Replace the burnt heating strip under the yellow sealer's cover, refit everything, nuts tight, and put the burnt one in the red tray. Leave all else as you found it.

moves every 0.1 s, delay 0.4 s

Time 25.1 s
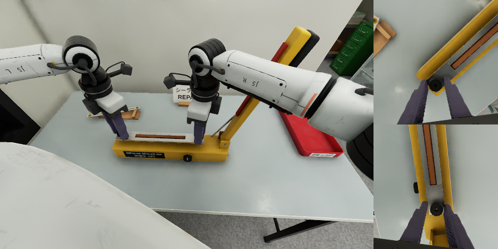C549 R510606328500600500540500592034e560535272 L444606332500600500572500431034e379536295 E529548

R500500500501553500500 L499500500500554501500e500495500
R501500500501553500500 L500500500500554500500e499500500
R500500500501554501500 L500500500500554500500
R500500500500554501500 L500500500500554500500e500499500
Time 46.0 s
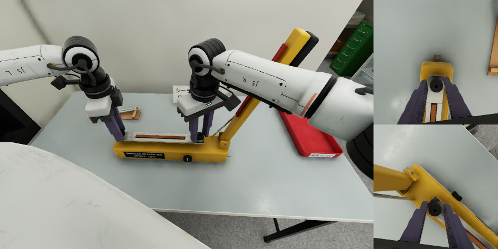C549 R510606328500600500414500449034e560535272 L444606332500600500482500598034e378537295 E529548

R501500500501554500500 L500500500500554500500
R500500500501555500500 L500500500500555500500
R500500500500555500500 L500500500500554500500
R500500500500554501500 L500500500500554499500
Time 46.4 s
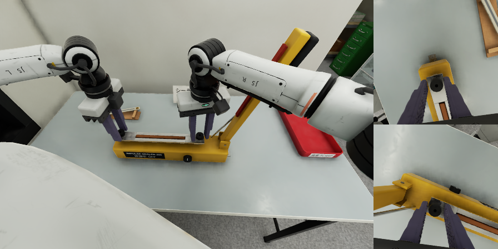C549 R509606328500600500401500490034e560535272 L444606332500600500526500597034e378537295 E529548

R500500500500554500500 L500500500500554500500
R500500500500554500500 L500500500500554500500
R500500500501554500500 L500500500500555500500
R500500500501554500500 L500500501500555500500
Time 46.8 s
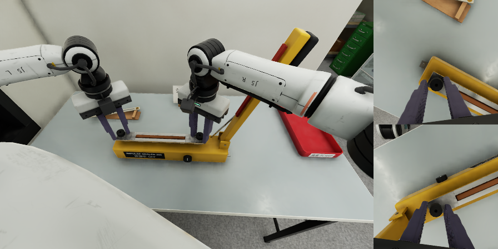C549 R509606328500600500425500566034e560534273 L444606332500600500588500547034e378537295 E529548

R500500500501554501500 L500500501501554500500
R500500500500555501500 L501500500500554499500
R500500500500555500500 L500500500500554500500e500498501
R500500500500554500500 L499500500500554500500
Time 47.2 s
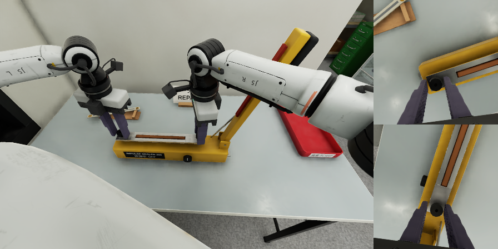C549 R510606328501600500497500600034e560534272 L444606332500600500594500467034e378538295 E529548

R500500500501554500500 L500500499500554500500
R500500500501554500500 L500500500500554500500
R500500500500554500500 L500500500500555500500
R501500500500554501500 L500500500500555500500
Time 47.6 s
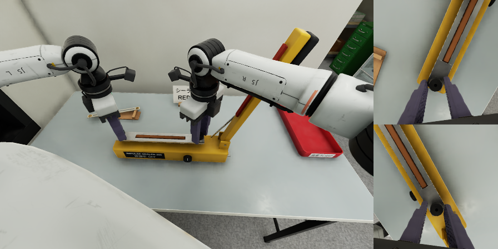C549 R510606328500600500572500570034e560534272 L444606332500600500540500408034e378538295 E529548

R500500500501554500500 L500500500500554500500
R500500500500555500500 L500500500500554500500
R499500500500554500500 L500500500500554500500
R500500500501554500500 L500500500500554500500e500499500
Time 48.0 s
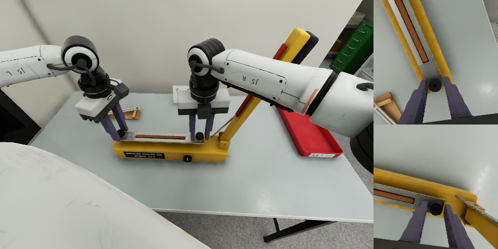C549 R510606328500600500600500495034e559533273 L444606332500600500460500408034e378538295 E529548

R500500500501554500500 L500500500500554500500e500499500
R500499500500554501500 L500500500500554500500e500500500
R500500500500555501500 L500500500500555500500e500500500
R501500500500555500500 L500500500500555500500e500499500
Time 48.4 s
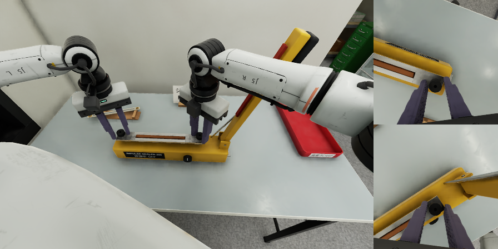C549 R510606328500600500572500430034e559532272 L444606332500600500410500457034e378538295 E529548

R500500499500550500500 L500500500501550500500e499500500
R500500500500531500500 L500500500501531500500
R500500500500511500500 L500500500500511500500
hold
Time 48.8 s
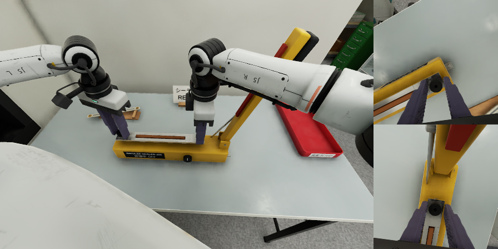C549 R510606328500600500498500400034e560531272 L444606332500600500407500537034e378538295 E529548

R500500500500500500465 L500500500500500500466
R500500500
hold
hold
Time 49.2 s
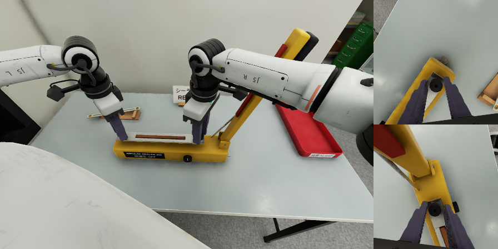C549 R510606328500600500451500413034e560531272 L444606332500600500435500576034e378538295 E529548

hold
L500500499
R499500499500496500500 L500500499500496500500
R499500499499477500500 L500500499500477500500
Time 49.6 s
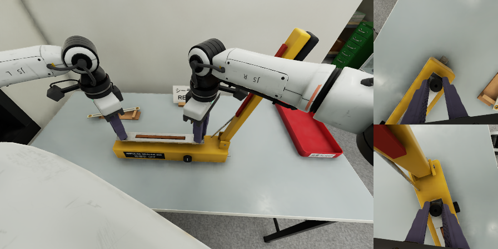C549 R510606328500600500451500413025e560531272 L444606332500600500436500576028e378538295 E529548

R499500499499456500500 L500500499500457500500
R499500499499447500500 L500500499499448500500
R499500498499446500500 L500500499499446500500
R499500498499445500500 L500500499500445500500
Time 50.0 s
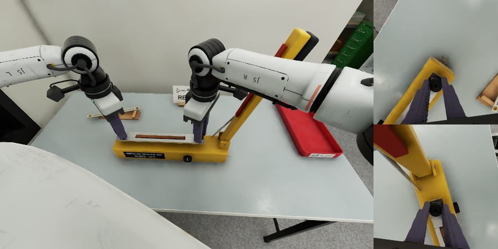C549 R510606328500600500457500410025e560531272 L444606332500600500430500572024e378538295 E529548

R499500498499445499500 L500500499500445500500
R499500498499445499500 L499500499499446500500
R499500498499445499500 L499500499500446500500
R499500497499445499500 L499500499500445500500
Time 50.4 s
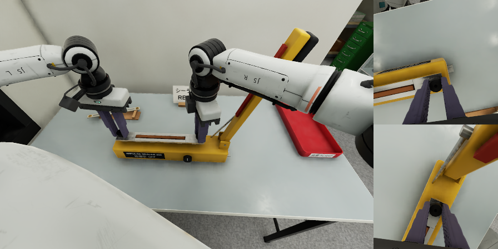C549 R510606329500600501523501403025e560532272 L444606332500600500401500512024e378537295 E529548

R499500497499446499500 L499500499499445500500
R500500497499446499500 L499500499500446500500
R500500497499445498500 L499500499500446500500e499501500
R500500497499445498500 L499500499499446500500
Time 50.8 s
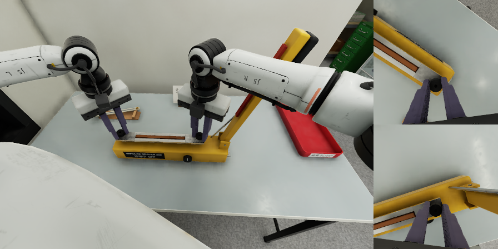C549 R510606329500600501592501460025e560532272 L444606332500600500431500428024e378538295 E529548

R500500497499445498500 L499500499500446500500
R500500497499445498500 L499500499500445500500
R500500497499445498500 L499500499499445500500
R501500498499445498500 L499500498499446500500
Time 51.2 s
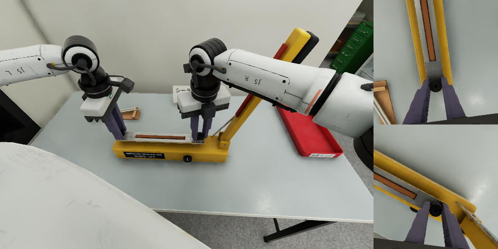C549 R509606329499600501592500540025e560533272 L444606332500600500505500400024e378537295 E529548

R501500498500446498500 L499500498500446499500
R501500498500446499500 L499500498500446499500e499507499
R501500498500445499500 L499500498499446499500
R501500498500445499500 L500500498499445499500
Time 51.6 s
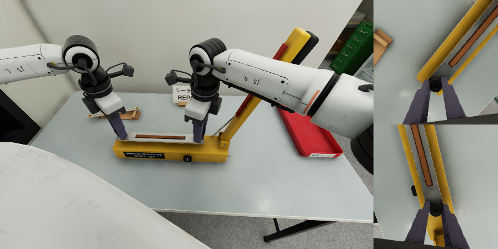C549 R509606329499600500533500595025e560534272 L444606332500600500577501436024e378536295 E529548

R501500499500446499500 L500500499499445500500
R501499499499446499500 L500499499499446500500
R500499499499446499500 L500499499499446500500
R500499499500446499500 L500499499500446500500
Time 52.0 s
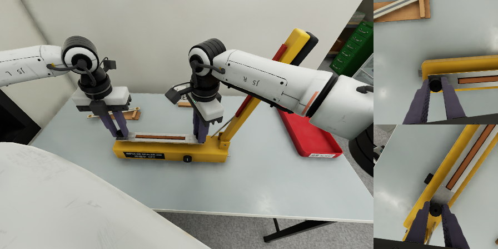C549 R509606328499600500462500593025e560534272 L444606332500600501600500502024e378537295 E529548

R500499499500445500500 L500499499500446500500
R500499500499445500500 L500498499500446500500
R500499500499450500500 L500498499499449500500
R500499499500469500500 L500499499499468500500
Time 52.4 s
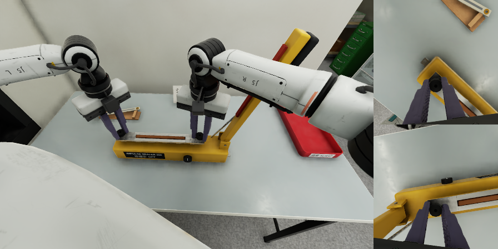C549 R510606328500600500403500526025e560534272 L444606332500600500558500582024e378537295 E529548

R500499499500489500500 L500500499500489500500
hold
R499499500500500500500
R500498499 L500499500
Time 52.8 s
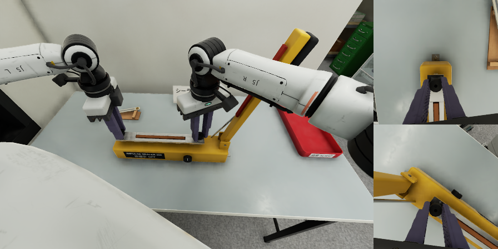C549 R510605328500600500409500457025e560534272 L444605332500600500492500600024e379536295 E529548

R500492498500501500500 L498492501
R499486494500503500500 L495485503500503500500
R499489483500509500500 L485489510500510500500
R500497473500516500500 L475497518500515500500
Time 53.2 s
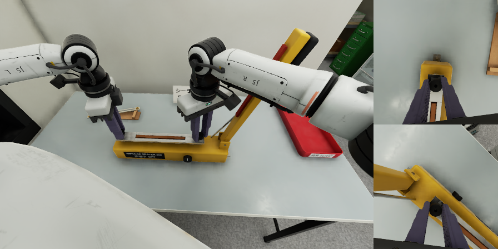C549 R510605328500600500414500449025e560534272 L444605332500600501482499598024e378537295 E529548

R499502468499519500500 L470502521500518500500
R499503467499519500500 L469503521500519501500
R499506470499519500500 L472506519501519501500
R499511475499519500500 L476511517501519501500
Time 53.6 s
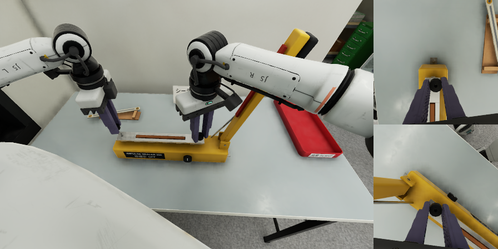C549 R509601325500600501411501454025e563532272 L441601334500600500489500599024e378543294 E529548

R499521482499518501500 L482522512501519501500
R500531488500518501500 L489531508501519501500
R500539494500519500500 L495539504501518501500
R500542499500518500500 L498541502501518500500
